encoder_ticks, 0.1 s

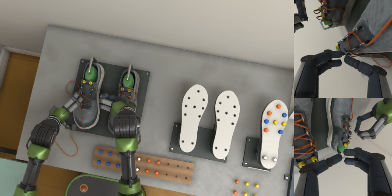R joints -14 13 96 -2 -78 -78, 629 1 172, 35 71 -61, -37 70 61, 3, tips 0 -11 129, 12 10 131, -12 10 130. L joints -6 -4 100 -4 -59 -33, 620 122 122, 85 -42 -32, -8 49 -87, 4, tips 0 11 129, 12 -10 131, -12 -9 131. Torso joints 674. Base. Camera 489 -206 1452, 13 4 -99, 19 -98 -1
1887,2192,3139,2028,1165,1162,3,0,-11,129,12,10,131,-12,10,130,1978,2003,3180,2008,1377,1667,4,0,11,129,12,-10,131,-12,-9,131,674,0,0,2048

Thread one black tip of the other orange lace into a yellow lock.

1887,2193,3139,2029,1165,1162,3,0,-10,129,12,10,131,-12,10,130,1972,1996,3177,1900,1479,1483,4,0,11,130,12,-10,130,-12,-9,131,674,0,0,2048
